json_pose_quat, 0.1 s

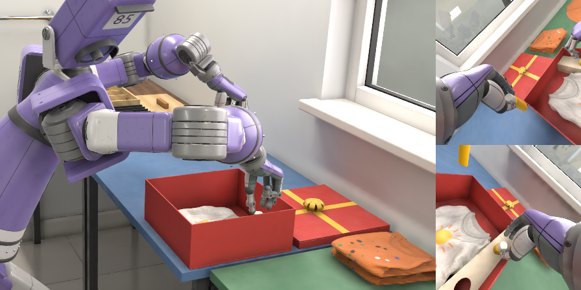R 510 -138 118, 0 1 -100, 87 50 0, 32, tips 15 23 124, 24 70 125, 7 71 125, -10 40 66. L 519 138 229, 0 0 -100, -97 24 0, 14, tips 16 -30 125, 25 -57 126, 7 -60 125, -10 -43 56. Base. Camera -46 -1516 753, 29 90 -32, 96 -29 6
{"right": {"position": [0.510, -0.138, 0.118], "rotation": [0.002, -0.502, -0.865, -0.002], "gripper": 0.032, "thumb": [0.015, 0.023, 0.124], "index": [0.024, 0.070, 0.125], "middle": [0.007, 0.071, 0.125], "ring": [-0.010, 0.040, 0.066]}, "left": {"position": [0.519, 0.138, 0.229], "rotation": [0.000, 0.615, -0.789, 0.001], "gripper": 0.014, "thumb": [0.016, -0.030, 0.125], "index": [0.025, -0.057, 0.126], "middle": [0.007, -0.060, 0.125], "ring": [-0.010, -0.043, 0.056]}, "base": [0.000, 0.000, 0.000]}

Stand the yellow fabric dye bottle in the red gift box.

{"right": {"position": [0.509, -0.139, 0.144], "rotation": [0.002, -0.500, -0.866, -0.002], "index": [0.024, 0.069, 0.126]}, "left": {"position": [0.519, 0.137, 0.229], "rotation": [0.000, 0.616, -0.788, 0.002], "gripper": 0.000, "thumb": [0.019, -0.048, 0.118], "index": [0.022, -0.045, 0.121], "middle": [0.007, -0.054, 0.123]}}
